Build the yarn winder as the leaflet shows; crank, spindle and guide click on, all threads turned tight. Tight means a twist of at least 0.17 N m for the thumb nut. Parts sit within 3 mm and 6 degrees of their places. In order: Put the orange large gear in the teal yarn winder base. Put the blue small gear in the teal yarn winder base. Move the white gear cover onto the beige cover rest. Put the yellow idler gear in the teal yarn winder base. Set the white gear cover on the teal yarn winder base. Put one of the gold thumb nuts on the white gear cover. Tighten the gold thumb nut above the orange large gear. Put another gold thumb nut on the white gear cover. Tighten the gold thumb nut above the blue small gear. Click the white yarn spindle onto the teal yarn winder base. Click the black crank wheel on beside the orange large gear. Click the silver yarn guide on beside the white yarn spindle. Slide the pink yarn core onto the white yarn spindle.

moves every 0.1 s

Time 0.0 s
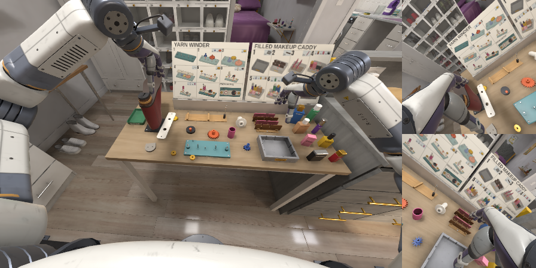C548 R579584357500600500507500600096t515488623i521606624m504606625r487607622l472604602e624573274 L459557362500600500493500400096t515512623i521394624m504394625r487393622l472396602e389545306

hold
R500497500 L500497500
R500490500e500491500 L500491500e500491500
R500482500e500482500 L500482500e500482500
R500475500e500475500 L500474500e500475500
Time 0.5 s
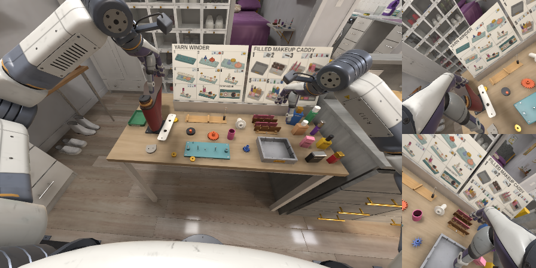C548 R579584357500600500507500600096t515488623i521606624m504606625r487607622l472604602e624574274 L459557362500600500493500400096t515512623i521394624m504394625r487393622l472396602e389546306

R500473499e500475501 L500473499e501475500
R500474500e500477501 L500475500e501477501
R500480500e500479500 L500480500e500479500
R500488501e500483498 L500487501e499483499
L500495500
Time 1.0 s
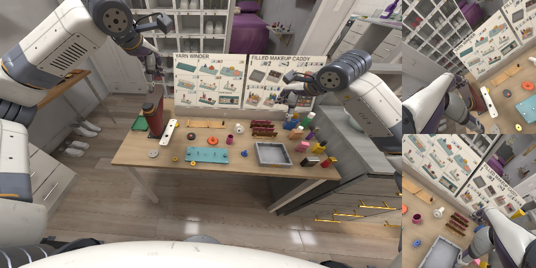C548 R579584357500600500507500600096t515488623i521606624m504606625r487607622l472604602e624574275 L459557362500600500493500400096t515512623i521394624m504394625r487393622l472396602e389545306

R500499500
hold
hold
hold
B500501501
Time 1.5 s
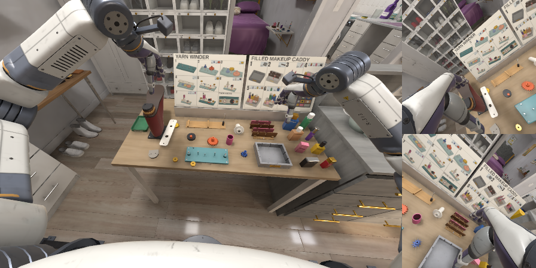C548 R579584357500600500507500600096t515488623i521606624m504606625r487607622l472604602e624573274 L459557362500600500493500400096t515512623i521394624m504394625r487393622l472396602e389545306

B500507510
B500519527
B500532545
B501541558
B503545563
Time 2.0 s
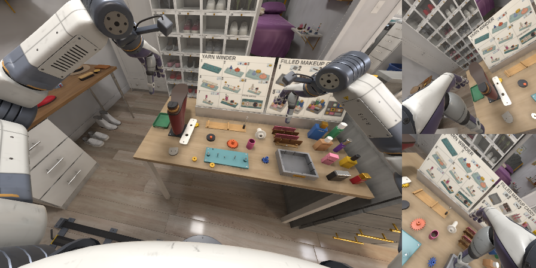C548 R579584357500600500507500600096t515488623i521606624m504606625r487607622l472604602e628573271 L459557362500600500493500400096t515512623i521394624m504394625r487393622l472396602e394545308

B505542559
B506534548
B504521531
hold
hold
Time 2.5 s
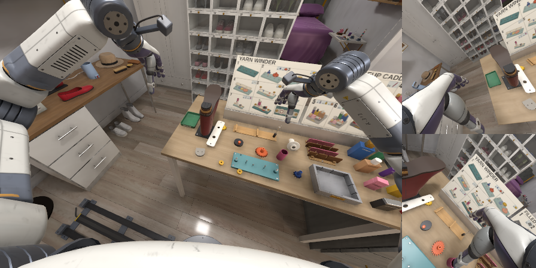C548 R580584357501600500507500600096t515488623i521606624m504606625r487607622l472604602e625573274 L460557362501600500493500400096t515512623i521394624m504394625r487393622l472396602e390545306

hold
hold
hold
hold
hold
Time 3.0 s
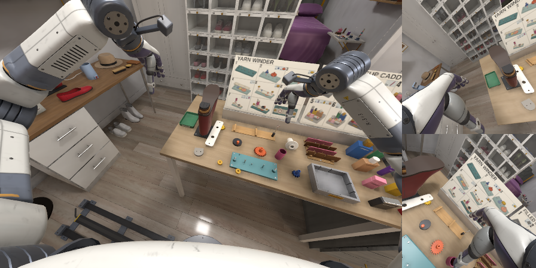C548 R579584357500600500507500600096t515488623i521606624m504606625r487607622l472604602e625573274 L459557362500600500493500400096t515512623i521394624m504394625r487393622l472396602e389545306

hold
hold
hold
R499500500
hold
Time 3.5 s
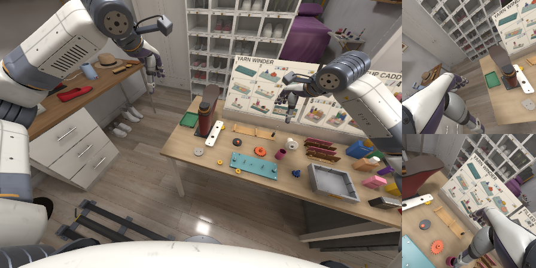C548 R579584357500600500507500600096t515488623i521606624m504606625r487607622l472604602e624573274 L459557362500600500493500400096t515512623i521394624m504394625r487393622l472396602e389545306

Ri499500500m500490500r500497501
Ri497500500m500466493r500476499l501488505
Ri495500500m501446471r501442481l504457504
Ri495500500m502453457r502442455l507438480
Rm501476463r502466452l505453456
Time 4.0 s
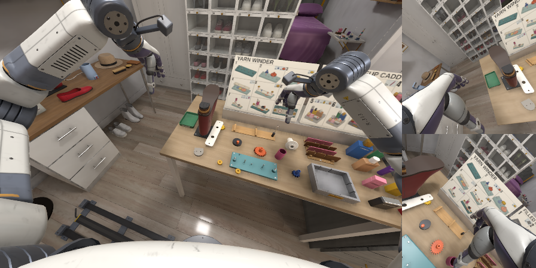C548 R579584357500600500507500600073t515488623i516605624m505547589r489543588l478546594e624573274 L459557362500600500493500400096t515512623i521394624m504394625r487393622l472396602e389545306

Rm501493482r501491470l502481458
Rm501498493r501499490l500499480
Rm500500495l500501493
Rm500500496r500501495l501501497
hold
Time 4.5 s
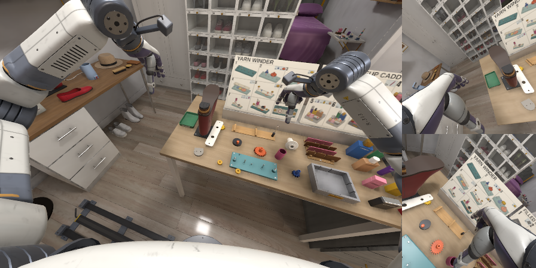C548 R579584357500600500507500600072t515488623i515605624m506544575r490540567l479539560e624573274 L459557362500600500493500400096t515512623i521394624m504394625r487393622l472396602e389545306

Rr500500498
Rr500500499
hold
R497501500500500502500
R494502499499500505500
R489504498498500508500
R486506497498500510500e502500497
